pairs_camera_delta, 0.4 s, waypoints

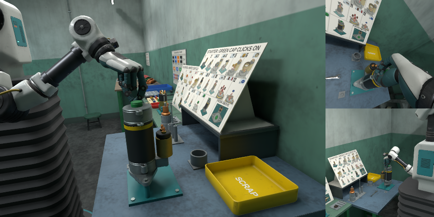R -80 -29 571, 15 96 22, 93 -6 -36, 2, tips 17 37 124, 23 53 125, 6 56 124, -9 41 58, -21 41 52. Base. Camera 361, -7 -96 -25

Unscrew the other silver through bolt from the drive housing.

position x=-1 y=+1 z=-3 rotation rx=-7.0 ry=-44.3 rz=-10.2 grip=-2 thumb thumb_x=-1 thumb_y=+9 thumb_z=-3 index index_x=-1 index_y=-5 index_z=-2 middle middle_x=+0 middle_y=-1 middle_z=-1 ring ring_x=-1 ring_y=+1 ring_z=-1 little little_x=+0 little_y=+1 little_z=-1 | base forward=+0 left=+0 turn_left=+0.0
